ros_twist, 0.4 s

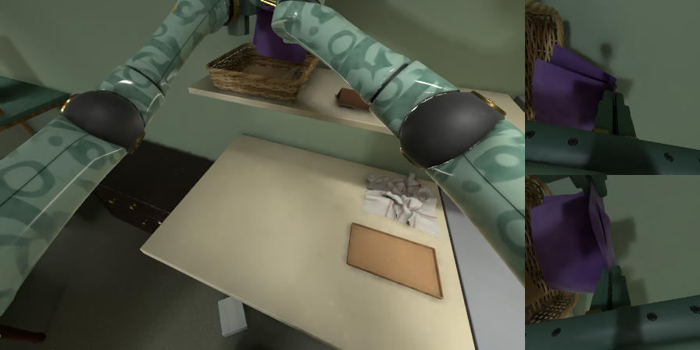R 780 -13 1327, 100 -3 -9, 9 -4 100, 3. L 817 93 1331, 92 -38 -8, 7 -3 100, 3. Base. Head 6 46. Camera 137 8 1405, 69 7 -72, 10 -99 0

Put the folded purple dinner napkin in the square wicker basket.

right_twist: {linear: {x: 0.005, y: 0.000, z: -0.060}, angular: {x: 0.00, y: 0.00, z: 0.00}}
right_gripper: {position: 0.000}
left_twist: {linear: {x: 0.005, y: -0.002, z: -0.060}, angular: {x: 0.00, y: 0.00, z: 0.00}}
left_gripper: {position: 0.000}
cmd_vel: {linear: {x: 0.000, y: 0.000}, angular: {z: 0.000}}
head: {pan: 0.00, tilt: 0.00}
